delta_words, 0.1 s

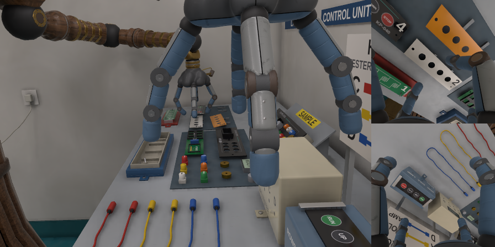R 63 98 321, 0 100 0, 8 0 100, 195, tips 0 -110 179, 109 0 179, 0 109 179, -109 0 179. L 22 298 1227, 0 100 0, 100 0 -6, 80, tips 0 50 179, 146 0 157, 0 -50 179, -146 0 157. Base. Camera 351, -2 28 96, 100 7 0

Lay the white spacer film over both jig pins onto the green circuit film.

R right 0t500500500m500500500 L down 18 close 14t500491500i500500500m500509500r500500499 B500500500
